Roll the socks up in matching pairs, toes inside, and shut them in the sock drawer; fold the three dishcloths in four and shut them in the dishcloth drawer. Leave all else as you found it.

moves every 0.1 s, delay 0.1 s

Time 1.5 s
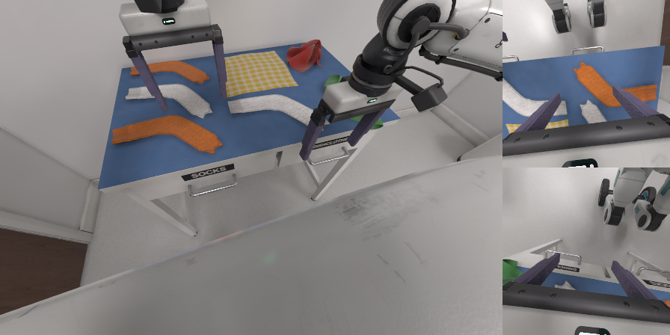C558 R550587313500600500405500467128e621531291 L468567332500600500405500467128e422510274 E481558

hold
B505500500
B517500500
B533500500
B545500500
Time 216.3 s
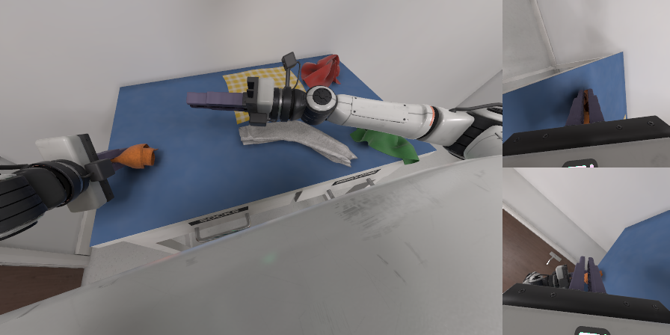C558 R468560325400501509506584554008e608559299 L420591311486565575488424564010e370535217 E481558

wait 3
R500500501501500500500
R500499502503501500500
R501498504507502499500
R502497506512502499500
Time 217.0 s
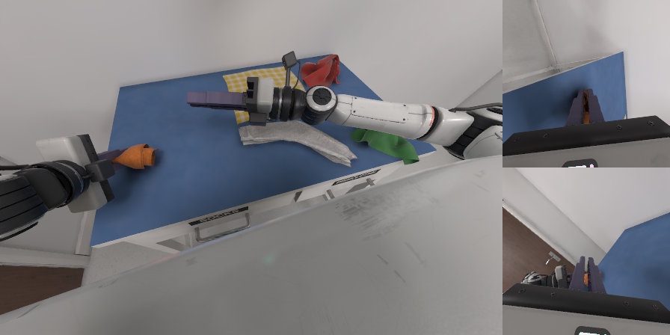C558 R468559326401501510507582557008e608559299 L420591311486565575488424564010e370535217 E481558

R503496509516503498500
R504494512521504498500
R505491514526504498500
R506490516529505497500
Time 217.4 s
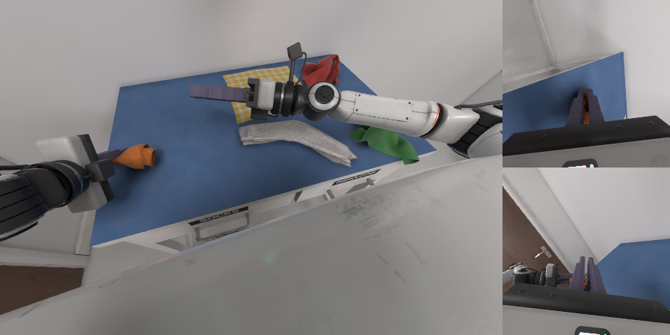C558 R469557330401500515512562578008e608558299 L420591311486565575488424564010e370535217 E481558

R507486517534507496500
R509482518538508495500
R510479518541508495500
R511475518545508494500
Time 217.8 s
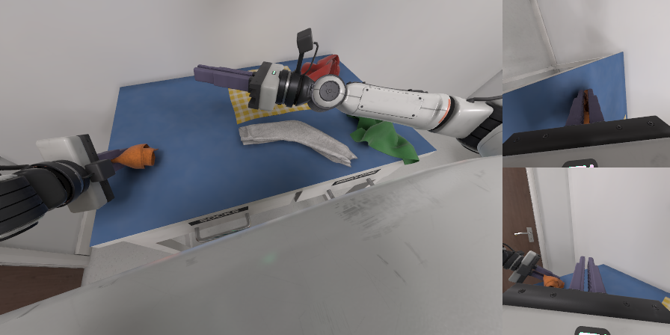C558 R473550338403495525524511596008e610554299 L420591311486565575488424564010e370535217 E481558

R511471516549510493500
R512467513552511493500e503493499
R513464509554511493500e505499496
R514463505557512492500e505495497
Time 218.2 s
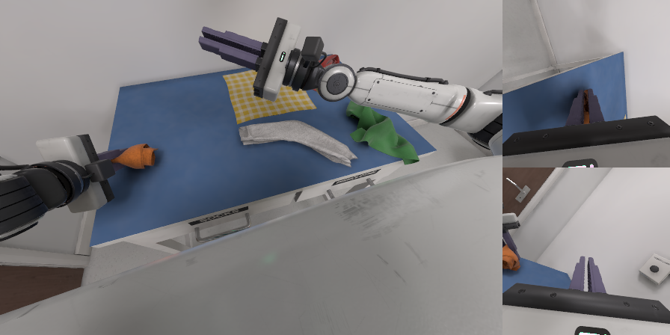C558 R478536344407483531535439571008e612551299 L420591311486565575488424564010e370535217 E481558

R513460499559513492500e504492498
R513460494561514492500e505492497
R512461488563515492500e506491497
R511464482563515492500
